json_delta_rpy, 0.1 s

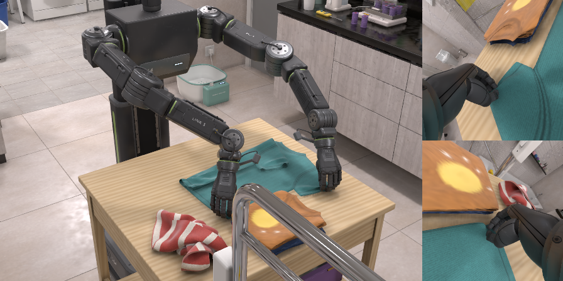R 654 -93 832, -2 2 -100, 71 -70 -3, 6, tips 14 35 100, 18 51 104, 4 56 103, -10 55 102, -24 57 92. L 707 217 832, -2 1 -100, -91 42 2, 3, tips 14 -37 100, 17 -50 104, 3 -53 104, -10 -52 102, -23 -54 92. Base. Camera 1663 -794 1776, -73 47 -50, 54 84 -1

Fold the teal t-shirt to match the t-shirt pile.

{"right": {"position": {"x": -0.5, "y": 0.8, "z": 0.0}, "grip": 0.00, "ring": {"ring_x": 0.0, "ring_y": -0.9, "ring_z": 0.0}, "little": {"little_x": 0.0, "little_y": -1.0, "little_z": 0.0}}, "left": {"grip": 0.00}}
